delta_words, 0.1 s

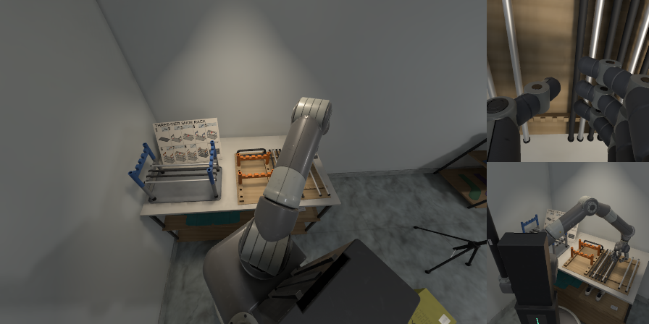R 371 803 674, -7 100 -1, -99 -7 -9, 17, tips 0 -21 176, 30 20 178, 0 19 178, -30 19 178. Base. Head -35 50. Camera 920, 0 77 64, 100 0 0

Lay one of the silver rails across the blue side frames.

R right 49 down 20 away 6 tipaway 0 close 1t500499500i500500500m500499500r500499500 B500500500
